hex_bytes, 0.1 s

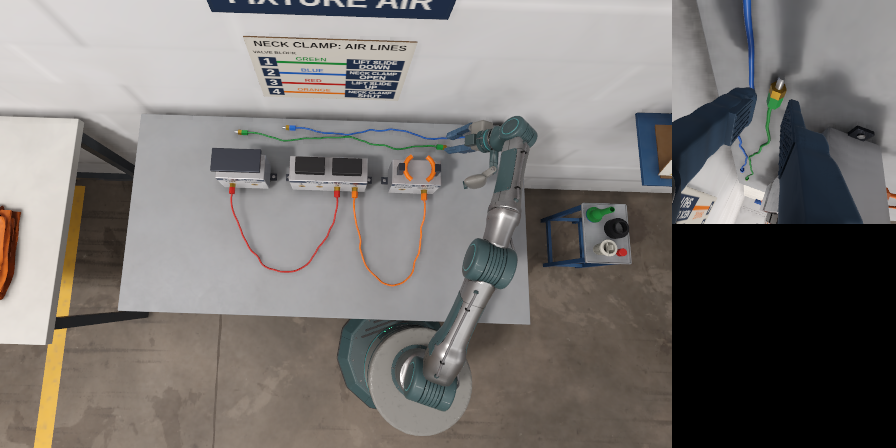R 378 1263 465, -50 85 15, -6 14 -99, 28. Base. Camera 1310, 0 99 17, 100 0 0

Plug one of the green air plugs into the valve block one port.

806805866800800800AFF800800800
